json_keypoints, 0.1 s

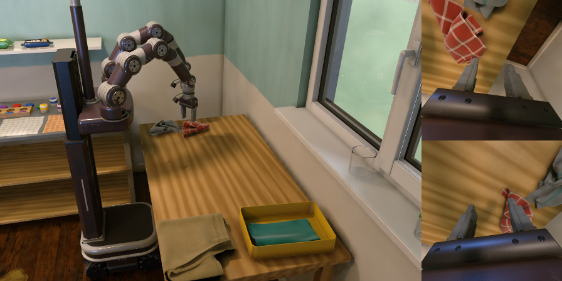R 447 32 159, 0 1 -100, -64 76 1, 60. L 486 266 157, 9 0 -100, -18 98 -2, 50. Base. Camera 140 -1848 1074, 20 85 -49, 98 -22 1
{"right": {"points": [447.9, 31.1, 278.7, 473.1, 1.3, 158.5, 421.7, 62.2, 159.0]}, "left": {"points": [475.3, 265.8, 276.3, 479.9, 300.3, 156.3, 492.4, 231.4, 157.4]}, "base": [0.0, 0.0, 0.000]}

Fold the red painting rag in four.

{"right": {"points": [448.1, 29.2, 278.6, 473.3, -0.3, 158.3, 421.9, 60.7, 159.0]}, "left": {"points": [475.0, 264.1, 276.9, 479.6, 298.9, 156.9, 492.0, 230.0, 157.9]}, "base": [-9.1, 11.8, 0.021]}
